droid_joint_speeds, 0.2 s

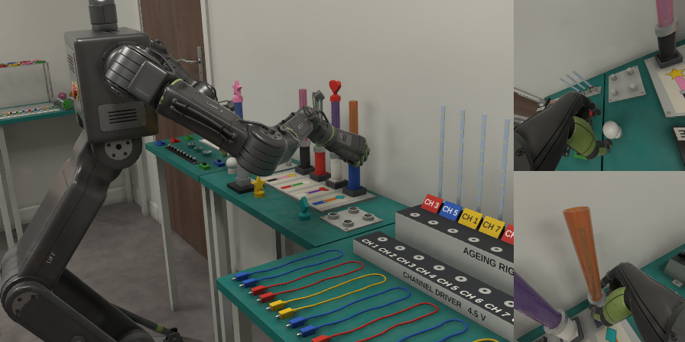R joints 51 36 -65 92 16 -56 116, 628 -131 862, 41 53 -75, 79 -62 -1, 18, tips 15 23 124, 15 69 125, 7 43 72, -9 40 64, -21 40 57. L joints 79 57 -111 128 30 -85 117, 404 259 826, 0 0 -100, -84 -54 0, 33, tips 15 -14 124, 15 -80 125, 6 -43 74, -10 -40 66, -22 -39 59. Torso joints 413. Base. Camera -184 -1518 1352, 34 89 -31, 93 -37 -6

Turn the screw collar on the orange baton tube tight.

[-0.13, -0.51, 0.14, -0.03, -0.72, -1.21, 0.77, 0.97, 0.003, 0.007, -0.003, 0.003, -0.006, -0.003, 0.000, 0.000, -0.009, -0.002, 0.000, -0.013, 0.004, 0.000, -0.006, 0.00, 0.00, 0.00, 0.00, 0.00, 0.00, 0.00, 0.66, 0.000, 0.000, 0.000, 0.000, 0.000, 0.000, 0.000, 0.000, 0.000, 0.000, 0.000, 0.000, 0.000, 0.000, 0.000, 0.000, 0.000, 0.000, 0.00]
